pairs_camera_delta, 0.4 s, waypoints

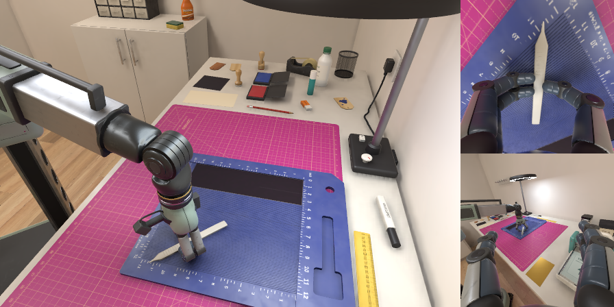R -529 213 54, 88 -24 40, 46 60 -65, 126, tips 0 -75 146, 12 74 147, -12 74 147. L -94 193 596, 1 78 63, -54 -52 66, 10, tips 0 16 130, 12 -11 131, -12 -11 131. Camera 533, -1 -78 -62

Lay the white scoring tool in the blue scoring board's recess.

R: position x=+0 y=+0 z=+0 | L: position x=+6 y=-19 z=-15 rotation rx=-0.6 ry=-0.5 rz=-0.9 grip=-10 thumb thumb_x=+0 thumb_y=-7 thumb_z=-3 index index_x=+0 index_y=+6 index_z=-3 middle middle_x=+0 middle_y=+6 middle_z=-3
